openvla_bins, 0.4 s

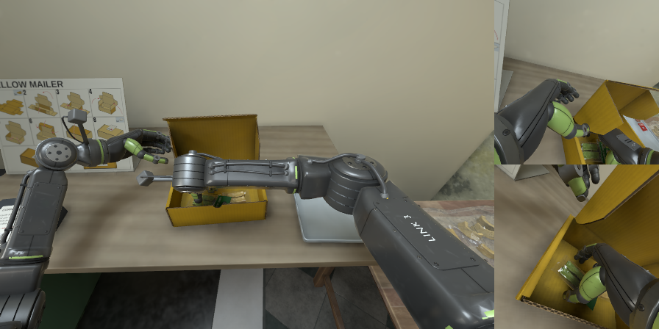R -124 99 603, 0 76 65, -4 -65 76, 72, tips 15 4 125, 24 91 126, 6 90 126, -10 40 66, -21 39 59. L -220 -36 571, 89 31 34, 6 65 -75, 60, tips 16 -9 124, 21 -85 125, 3 -84 125, -12 -84 122, -28 -87 109. Base. Head -3 41. Camera 1353, 0 -75 -66

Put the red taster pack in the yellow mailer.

129 94 95 128 128 128 200 127 130 128 128 123 128 128 125 127 128 128 128 128 128 128 79 138 116 129 125 126 159 128 128 128 128 128 128 128 128 128 128 128 128 128 128 128 128 128 128 128 128
